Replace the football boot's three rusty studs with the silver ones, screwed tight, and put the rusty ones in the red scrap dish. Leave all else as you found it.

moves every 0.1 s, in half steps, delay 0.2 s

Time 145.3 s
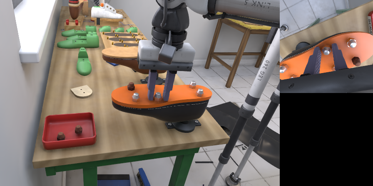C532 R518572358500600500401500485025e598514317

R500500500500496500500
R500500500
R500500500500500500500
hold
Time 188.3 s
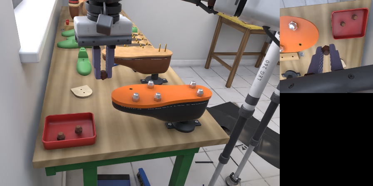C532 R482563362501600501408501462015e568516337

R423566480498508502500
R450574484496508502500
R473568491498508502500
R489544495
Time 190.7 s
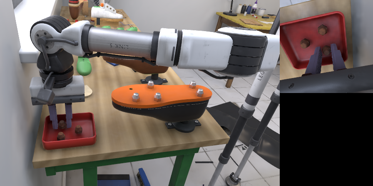C532 R461598357500600500404500471021e551537353

hold
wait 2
R500472500
R502442502
R507408505500510500500
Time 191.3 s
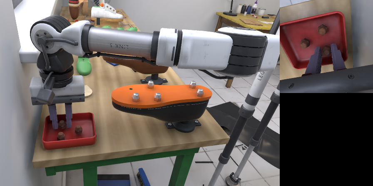C532 R461598357500600500404500471021e551537353

R515396510500520500504
R531394518500528500500
R548404528500530498500
R569424538500528498500
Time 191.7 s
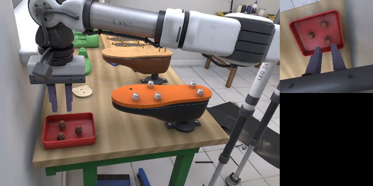C532 R462582357500600500403500477021e552529353

R583442548500528498500e559448444
R594464555502528498500e565454443
R598480560502530498500e562466448
R600494560502528498500e558480450
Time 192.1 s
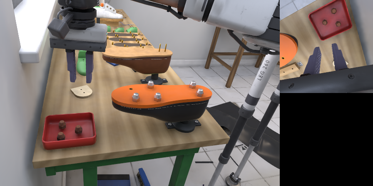C532 R474566364500600499400500497025e562518343

R602500559502528500500e551486457
R602502559502528500500
R603502561502530498500
R601500562502528498500
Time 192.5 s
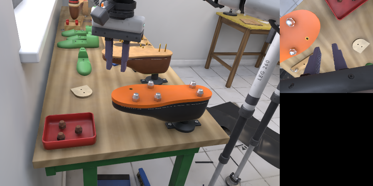C532 R494563376499600499401500517025e573513333

R601502562502528498500
R600506560502528498500
R600514560502530498500e514524480
R598528558502528498500e501548478
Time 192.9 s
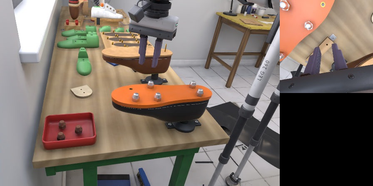C532 R514563388499600499407500536025e582510328

R592546555502528500500e496550482
R576568545500528500500e495540489
R559584535500530498500
R535584522502530498500
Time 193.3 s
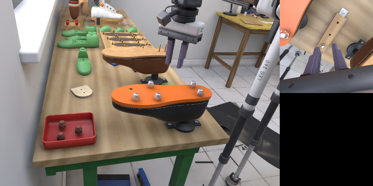C532 R534568399500600500415500553025e584516324

R518570512502526498500
R507542505502516500500
R502516502
R500502500500502500500
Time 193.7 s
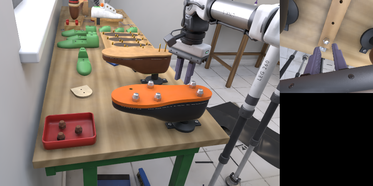C532 R542584404500600500428500569025e582523323

hold
hold
R500520500
R500542498500498500500
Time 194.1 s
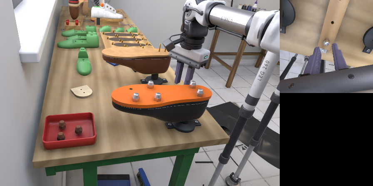C532 R542586404500600500430500571025e581525323

R500548498
R498538500
R500524502
R500516500
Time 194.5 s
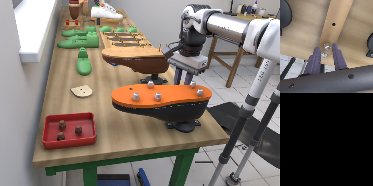C532 R542593404500600500429500571025e581527323

hold
hold
R500500500
R500500500500500500482
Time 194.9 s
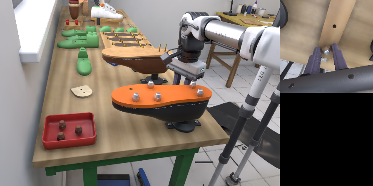C532 R542596404500600500429500571025e580529323

hold
hold
hold
hold
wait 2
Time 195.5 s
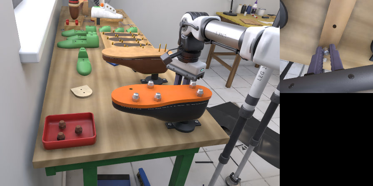C532 R542596404500600500429500571015e580529323

hold
R500482500
R498462500
R498436498e508478499
R496420497500498500500
R489408491500486500500
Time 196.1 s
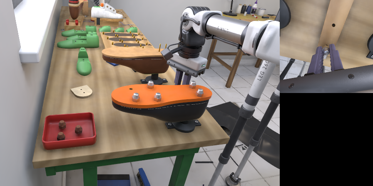C532 R542591404500600500429500571015e581527323

R480406482500474500500
R468414470500466500500
R454424459500464500500
R443442449500464500500
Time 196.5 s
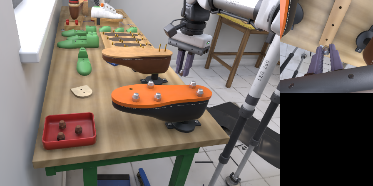C532 R539573401500600500422500562015e583519323

R434458440498464500500
R427476433498464500500e502494502
R425488431498464500500e494502503
R425498431500464502500
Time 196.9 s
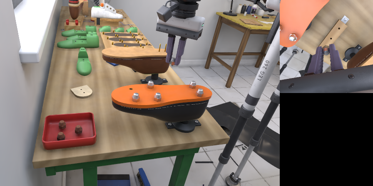C532 R528562391500600500409500541015e587513323

R425502431500464502500
R425506431498464502500
R427510435498466500500
R443514449498466500500
